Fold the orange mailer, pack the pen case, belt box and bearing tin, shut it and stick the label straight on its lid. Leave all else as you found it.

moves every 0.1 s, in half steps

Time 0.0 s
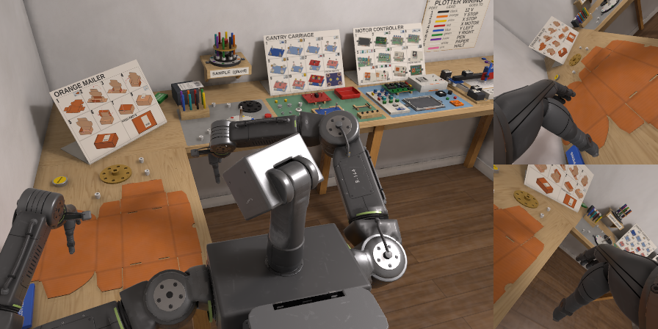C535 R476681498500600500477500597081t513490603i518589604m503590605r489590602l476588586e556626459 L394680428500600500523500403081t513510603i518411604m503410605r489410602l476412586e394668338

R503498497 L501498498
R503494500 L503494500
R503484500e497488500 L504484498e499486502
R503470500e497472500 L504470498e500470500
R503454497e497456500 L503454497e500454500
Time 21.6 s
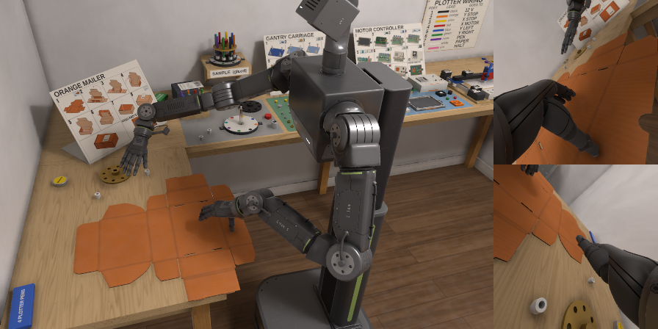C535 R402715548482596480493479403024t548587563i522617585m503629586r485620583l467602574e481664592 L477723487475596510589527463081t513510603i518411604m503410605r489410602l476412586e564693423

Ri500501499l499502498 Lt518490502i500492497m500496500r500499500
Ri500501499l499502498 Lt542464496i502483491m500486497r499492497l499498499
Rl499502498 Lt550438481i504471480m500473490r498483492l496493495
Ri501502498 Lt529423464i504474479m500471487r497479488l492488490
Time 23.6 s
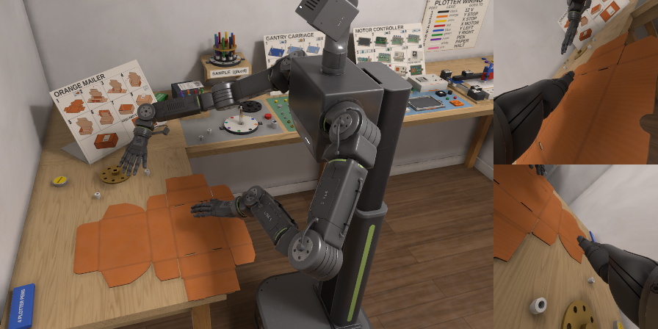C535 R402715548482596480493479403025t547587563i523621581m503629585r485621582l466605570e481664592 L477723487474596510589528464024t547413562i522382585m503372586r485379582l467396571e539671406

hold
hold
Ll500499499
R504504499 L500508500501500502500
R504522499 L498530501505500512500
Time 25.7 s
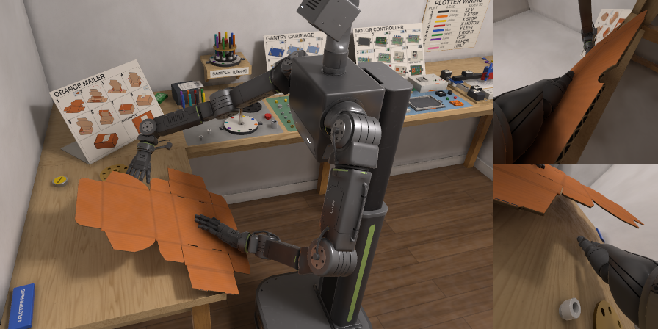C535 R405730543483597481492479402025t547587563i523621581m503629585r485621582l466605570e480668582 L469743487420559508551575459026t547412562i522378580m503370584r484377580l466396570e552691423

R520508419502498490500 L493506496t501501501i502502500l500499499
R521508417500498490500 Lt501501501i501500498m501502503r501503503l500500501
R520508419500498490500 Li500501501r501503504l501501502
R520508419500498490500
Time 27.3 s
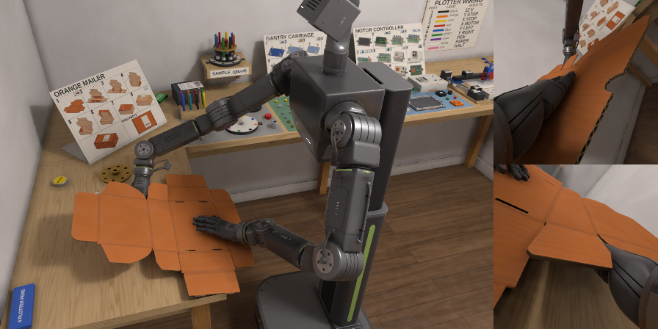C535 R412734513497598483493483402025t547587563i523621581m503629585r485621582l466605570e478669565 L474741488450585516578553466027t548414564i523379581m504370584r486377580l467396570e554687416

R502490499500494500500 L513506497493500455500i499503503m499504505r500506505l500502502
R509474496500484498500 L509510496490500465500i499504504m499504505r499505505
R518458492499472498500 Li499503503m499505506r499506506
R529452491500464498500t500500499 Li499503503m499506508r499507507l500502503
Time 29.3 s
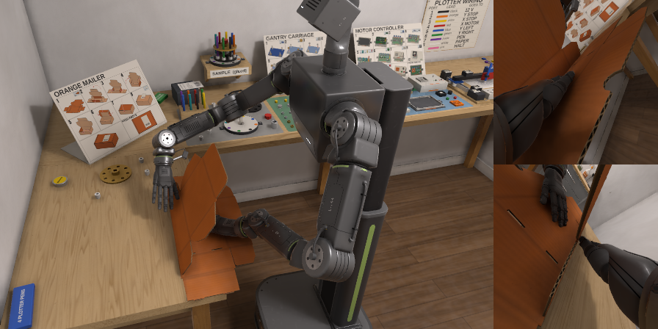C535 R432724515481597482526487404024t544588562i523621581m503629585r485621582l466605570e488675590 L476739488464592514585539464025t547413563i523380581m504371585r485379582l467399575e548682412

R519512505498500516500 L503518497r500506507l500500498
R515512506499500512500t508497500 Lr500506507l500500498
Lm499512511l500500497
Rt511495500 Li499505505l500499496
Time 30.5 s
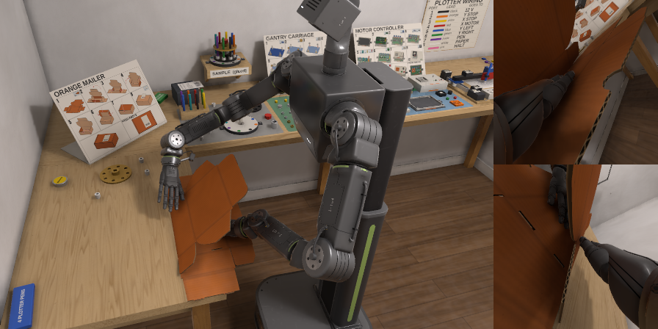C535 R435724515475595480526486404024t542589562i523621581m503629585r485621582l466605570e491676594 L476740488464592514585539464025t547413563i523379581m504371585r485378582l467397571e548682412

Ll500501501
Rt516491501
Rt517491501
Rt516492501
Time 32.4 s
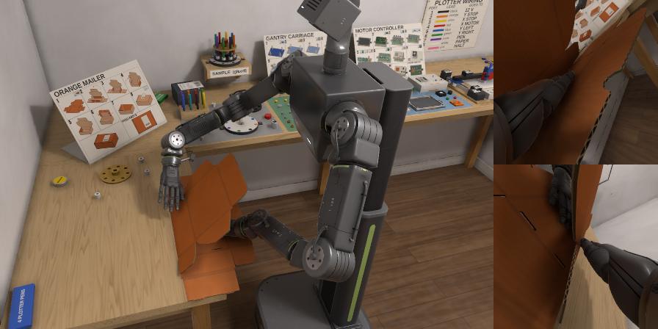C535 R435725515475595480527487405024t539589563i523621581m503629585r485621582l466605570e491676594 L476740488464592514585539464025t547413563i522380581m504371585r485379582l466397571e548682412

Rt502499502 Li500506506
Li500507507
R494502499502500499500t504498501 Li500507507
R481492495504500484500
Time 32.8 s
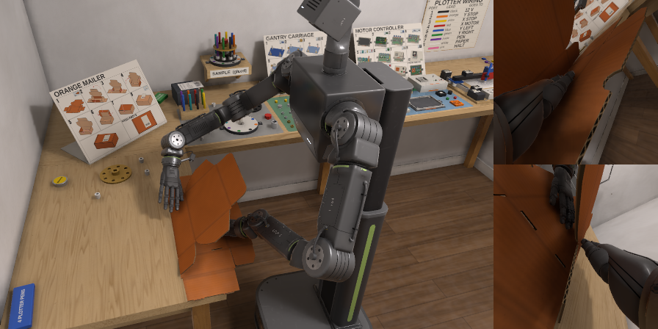C535 R435725515475595480527487405023t537590563i523621581m503629585r485621582l466605570e491676594 L476740488464592514585539464025t547413563i522380581m504371585r485379582l466397571e547682412

R463486491505498472500t505498501 Lm499514513
R448486487505498462500t505498501
R440492483503498462500t504499500
R438500484502504468500t504499499 Li500507507r501505506
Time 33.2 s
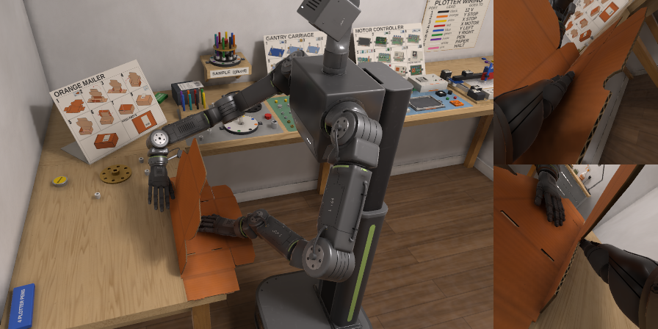C535 R428723514494598482525484405025t542588564i523621581m503629585r485621582l466605570e483672582 L476740488464592514585539464025t547413563i523380581m504371585r485379582l466397571e548682412

R444504502501508478500t504500499
R451504548501512488500t504500499 Lr500505506
R459498591503510495500 L502510499
R468488620e492472548 L502494499497500489500i499507508r500507507
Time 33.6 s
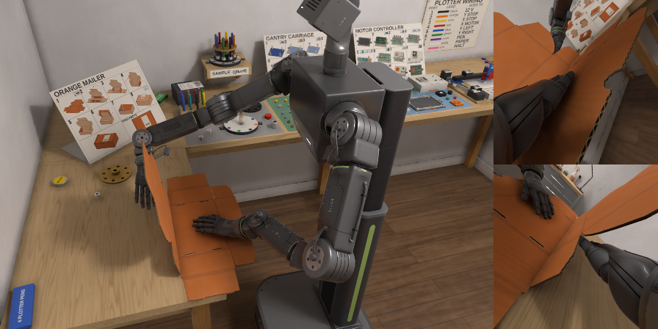C535 R419724519504598483518482403025t546588563i523621581m503629585r485621582l466605570e477667573 L476740488464592514585539464025t547413563i523380581m504371585r486378582l466397571e548682412

R474478628504504501500t501500500e494468565 L509474498497502489500r500508507
R480474629504504501500e495462569 L525458500i499506506r500507506
R490470623506504501500t501500500e502460575 L550456504498500491500i499505505m499511509r500504503
R514468617508504502500t498501500e519468598 L588468512498498493500i500498498m499505504r499495495
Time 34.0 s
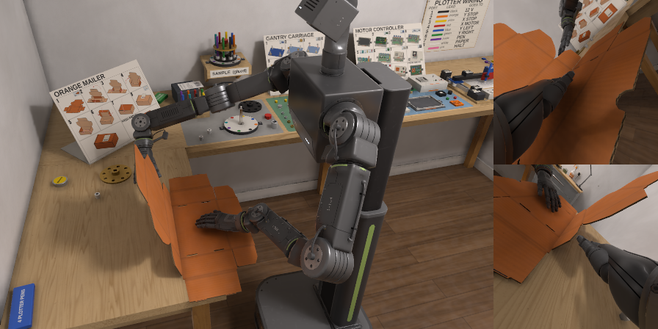C535 R414720541503599485516484403025t547587563i523621581m503629585r485621582l466605570e476661585 L479734488467593514586535463015t547413563i522387589m503383597r486386589l466397571e547679409

R545468600510506502500e542478622 L616484515i500495495m500493494r500493494
R583472572512508501500t499500500 L633496519499498496500m501488490r500494494
R610474538512508501500 L636500518499498496500i500496495m501489489r500497497
R625478502512510501500t501500500 L636502518499496496500i500497496m501493493e570508501
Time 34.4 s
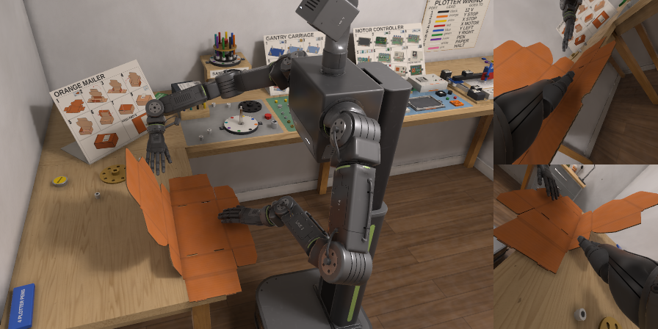C535 R425715555501600491512491401025t546588563i523621581m503629585r485621582l466605570e486657608 L500732491469594512587533464022t547413563i522382584m503374589r485379583l466397571e558680407

R619482468510510500500 L628512516499498496500r500499499e563508503
R594490429506510500500 L608530515499502496500e549508508
R567498397504510499500 L578554509497506495500
R543504377502510499500 L542576504498510493500
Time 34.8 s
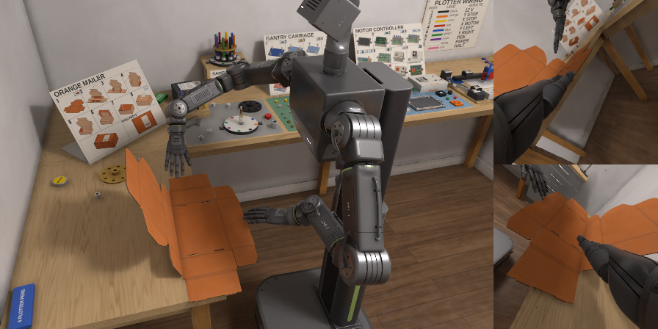C535 R442713547500600497506497400025t547587562i523621581m503629585r485621582l466605570e493655617 L520736493471595512588531464025t547413563i522380581m504371585r485378582l466397571e568681408

R533506368502508499500 L516578502498510493500
R529506367500508500500 L502552500
R531504370500508500500 L500524500499504498500
R531504370500508500500
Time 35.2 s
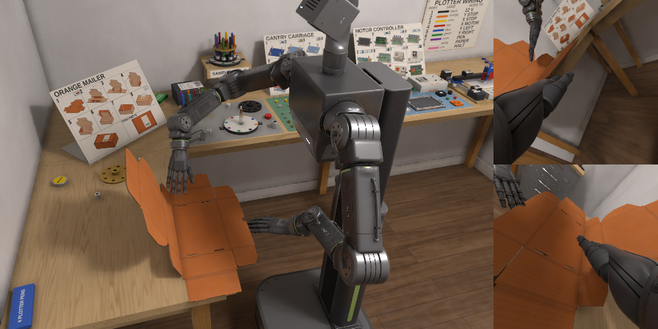C535 R447714524501600499501499400025t547587562i523621581m503629585r485621582l466605570e488660607 L521746494475596512587528460025t547413563i522380581m504371586r485378582l466397571e568683410

R530504371502508500500
R531504370502508500500
R526504387501508502500
R518502426500506502500
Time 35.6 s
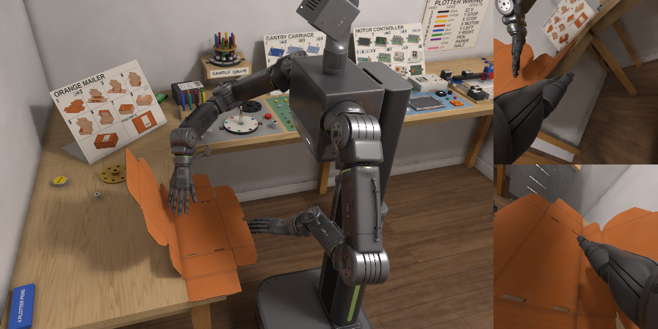C535 R452715502501600500496500400025t547587562i523621581m503629585r485621582l466605570e482665593 L521746493475596511587527459025t547413563i522380581m504371586r485378582l466397571e568683410

hold
hold
hold
hold
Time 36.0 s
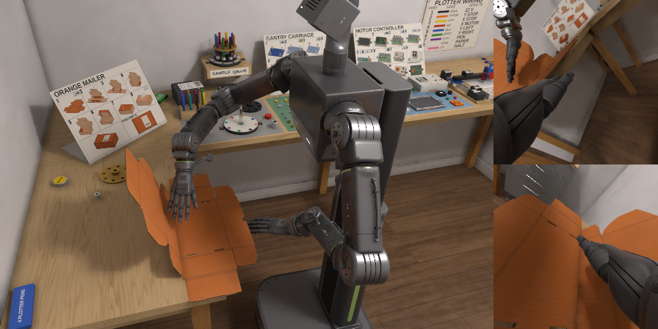C535 R453715498500600500495500400025t547587562i523621581m503629585r485621582l466605570e481666590 L521746493475596511587528459025t547413563i522380581m504371586r485378582l466397571e568683410

hold
Ri500501498
Rt508495502i499500500m501499501
Rt523474512i498498502m500496503r501499501
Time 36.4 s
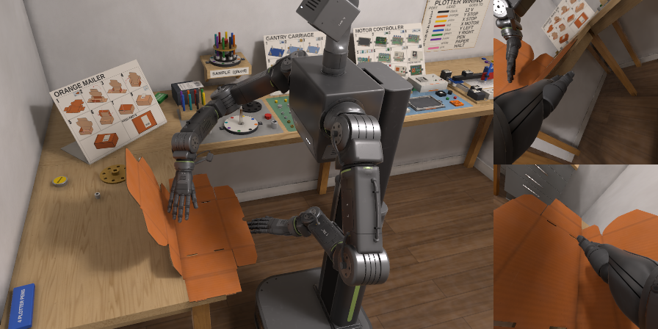C535 R453715498500600500495500400025t548587563i522621582m503629586r485621582l466605570e481666590 L521746493475596511587528459025t547413563i522380581m504371586r485378582l466397571e568683410

Rt522445526i497495504m500492504r502496503l502500500
Rt497420532i496493505m500488503r503495504l505500500
Rt458410521i497495503m500489502r503491505l507501499
Rt447431504
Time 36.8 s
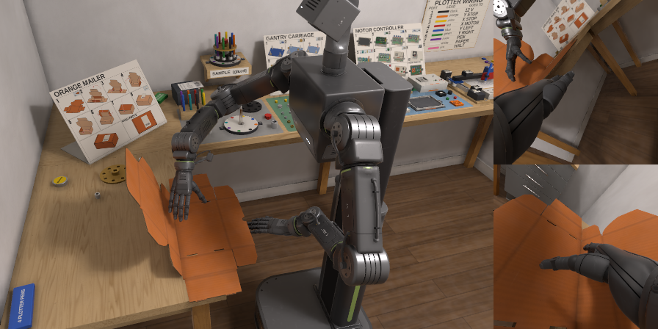C535 R453715498500600500495500400081t556511597i518613589m503616590r488616586l471605570e481666590 L521746493475596511587527459025t547413563i522380581m504371586r485378582l466397571e568683410

Rt458459492i499497501m500495500
Rt479482490i500498501r501499500
Rt493493494
R502500500t497499498i500498502m500497502r501498502l501499501
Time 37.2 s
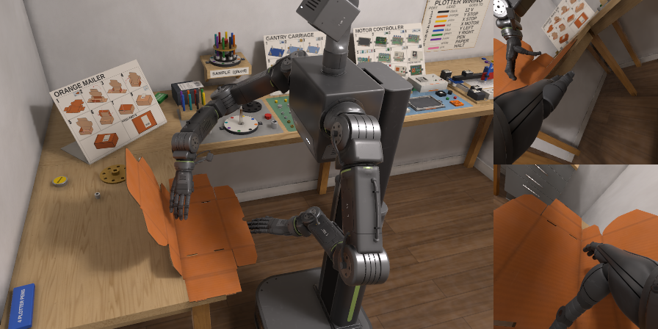C535 R453715498500600500495500400081t514470590i518610589m504611591r489611588l474605569e481666590 L521746493475596511587528459025t547413563i522380581m504371586r485378582l466397571e568683410

R506518500t499506505i500492506m500492506r500492506l502495506 L491498496
R511542497t499511509i500487509m500488509r500488509l502491510 L478496488
R514556495i500487509m500488509r500488509 L467494483
R511554497t500507505i500489508m500488508r500489508l501490508 L463494483
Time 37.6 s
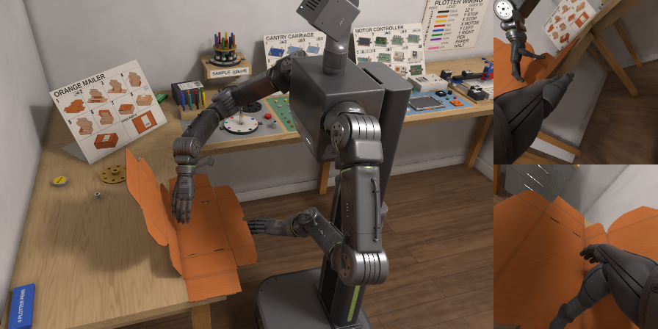C535 R454721498500600500495500400081t513478597i518599598m504600599r490600596l476598578e482669589 L518746492475596511587527459025t547413563i522380581m504371586r485378582l466397571e567682409

R507544498t500504502i500497502m500495503r500495503l501495504 L472478487500502500500e477484484
R504534501t500504502i500495503m500495503r500495502l500496503 L487458495
R504520501t500505502i500497501m500498501l500498502 L498442501499506498500
Rt500504502i500494502m500498501 L500436502499508498500
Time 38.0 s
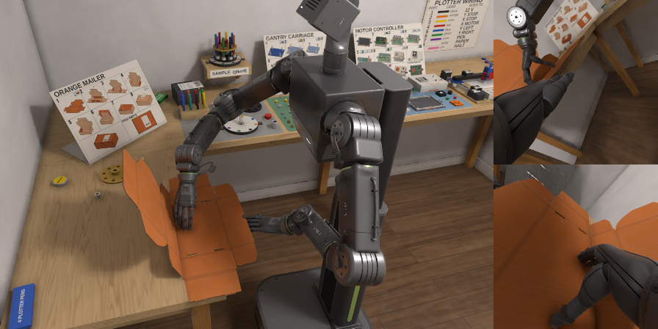C535 R455726497500600498495498400081t513484600i518593602m503595602r490593600l476592583e484671588 L515740490476596512587527458025t547413563i522380581m504371586r485378582l467397572e564679406

Rt500514504i500488504m500492503 L488436497499510498500
Rt502532505i500480504m501486503 L480438491499510498500
R501514502t502540504i500478504m501485503 L470440486497512497500
Rt502536503i500482502m501487502 L463446484497512495500l499497497
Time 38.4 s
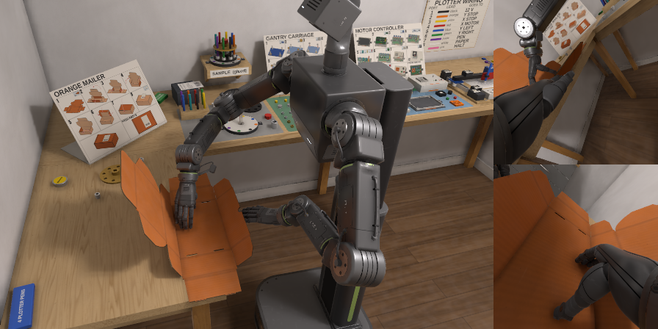C535 R455726497500600499495499400079t513494603i518582605m503588604r490593600l476591584e484671588 L513730489479597512585525453025t547413563i522380581m504371586r486379583l467399574e560674402

Rt501526501i500491501m500494501 L455454481497512497500
Rt500513501i500499500m500502500 L446464478497510497500l499495494e458458477
Rt500501501i500506500m500506500 L441474473497510497500l499494493
Rt500494500i500508499m500507500 L437484472497510497500l499496494
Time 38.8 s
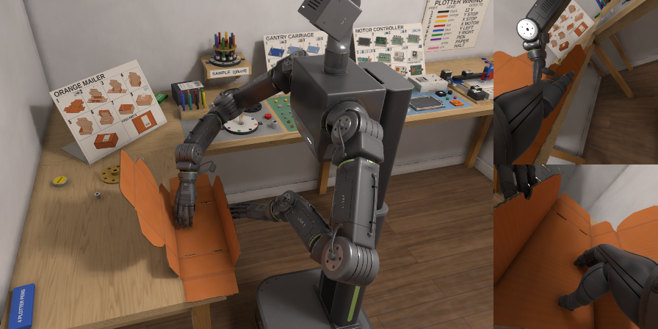C535 R455725497500600500495500400063t512505605i517577606m504585605r490593600l476591584e483671588 L505724486482598512582521446025t547413563i522380581m504371586r486380584l468398574e554667398

Rt500491499i501510498 L438494468499512498500l498496494
Rt501489499i500507498m500503500 L438504468499510498500r498498498
Rt501489498i500505498m500504499 L440514466497510497500l497498496
Rt501488498 L444522467497508497500r496498497l497498496
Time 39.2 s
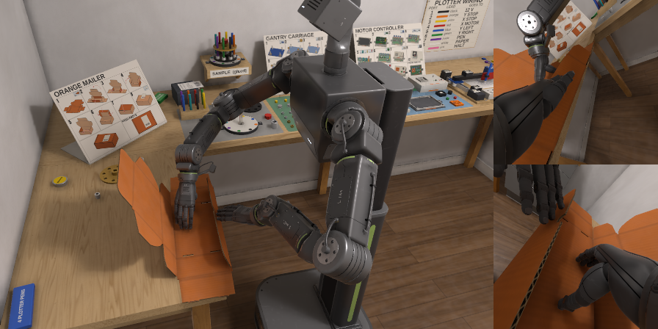C535 R455725497499600500495500400074t511502605i517588604m504588605r490593600l476591584e483671587 L495724480485598512578519440025t547413563i522380581m504371586r489379583l467396571e549662396

Ri500502499 L459520473497506497500r496501500l499501500
Rt502488498i500502499m500502500 L477514486r495499498l500500499
Lr494499497l500499498
L497504497r494498496l499499497
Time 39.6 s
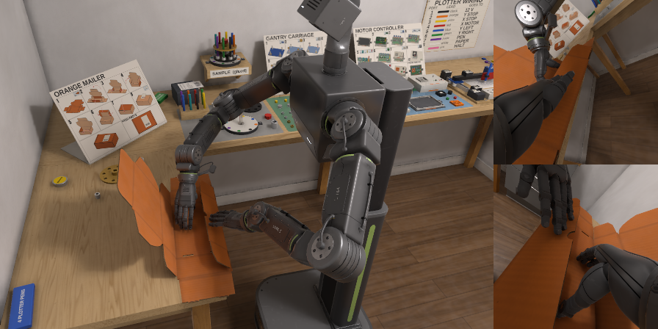C535 R455726497500600500495500400081t512492603i517590603m504592603r490593600l476591584e484671587 L490726477486598511576518437025t547413563i522380581m504371586r490379583l467397573e546660396

Rt501496499 Lr493499496l499498497
Ri500501500 Lr493499496l500500499
Lr492500497l500499499
Lr492499496
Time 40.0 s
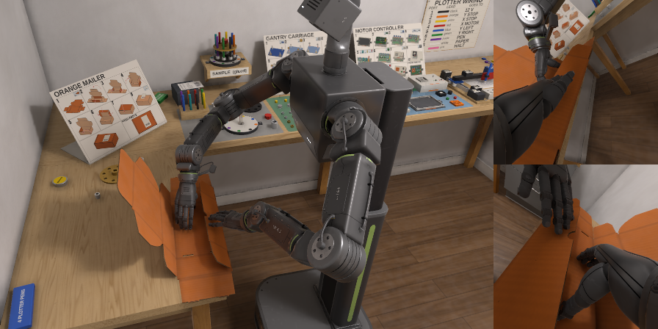C535 R455726497499600499495499400081t512490603i517592603m504592603r490593600l476591584e484671588 L490726477485598511576518437025t547413563i522380581m504371586r487377579l467398573e546660396

Rt501500500i500499501 Lr492501500l500499498
Rt501499500
Lr494502503
Ri500499500 Lr495502504
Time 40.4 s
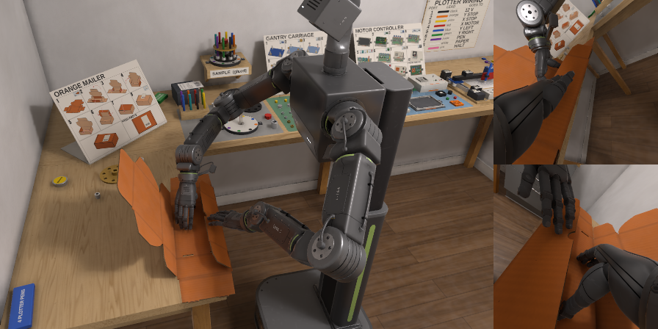C535 R455726497499600499495499400081t512491603i517591603m504593603r490593600l476591584e484671588 L490726477485598511576518437025t547413563i522380581m504371586r484376577l467397571e546660396

Rt501498499
Lr496503504
R501514504i500501499 Lr496504504
hold
